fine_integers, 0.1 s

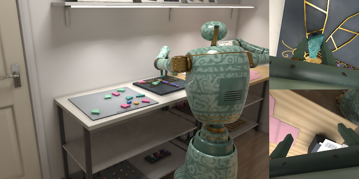R 399 -401 152, 0 0 -100, -87 49 0, 110. L 663 114 66, 0 0 -100, -84 -54 0, 34. Base. Camera -1272 910 638, 91 -25 -32, -26 -97 0
39929,-40135,15194,-15837,27094,-6,11000,66346,11423,6565,27558,-14993,-26,3447,0,0,0

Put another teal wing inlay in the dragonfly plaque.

39888,-40100,15235,-15831,27090,-5,11000,66435,11468,6357,27571,-14978,51,3085,6,8,1
